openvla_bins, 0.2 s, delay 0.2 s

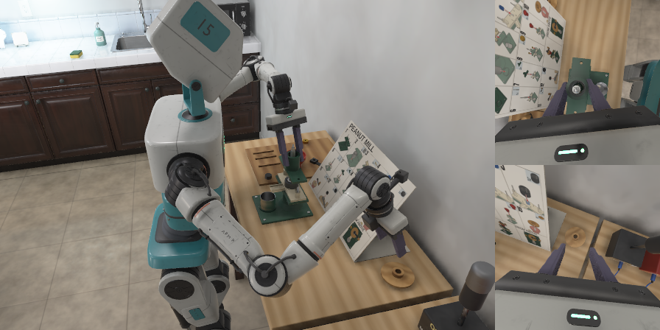R 377 205 1010, 41 64 65, 42 50 -76, 60. L 156 -16 1312, 19 95 24, -89 27 -35, 47. Base. Camera 924, -3 -83 -56

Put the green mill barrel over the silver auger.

128 128 128 128 128 128 120 128 132 130 128 128 128 73 128 128 128
